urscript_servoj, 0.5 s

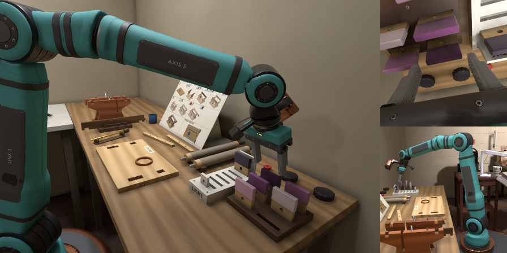R joints 20 6 99 11 61 -40, 737 -207 110, 28 8 -96, -27 96 0, 70. Camera 371 -659 386, 28 91 -31, 96 -29 2
servoj([0.3512, 0.1074, 1.7283, 0.1986, 1.0676, -0.6999])
rq_move(92)

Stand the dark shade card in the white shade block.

servoj([0.3404, 0.1381, 1.7663, 0.2037, 0.9988, -0.7038])
